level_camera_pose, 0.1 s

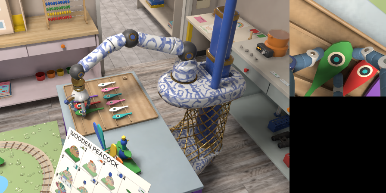R -316 1111 1276, -1 100 0, -37 0 93, 50, tips 0 -33 147, 28 17 146, -27 17 146. Base. Camera 1140, 1 62 78, 100 -2 0
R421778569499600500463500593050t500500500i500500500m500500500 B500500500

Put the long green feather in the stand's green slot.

R421774569499600500463500593035t500507498i494494498m504496499
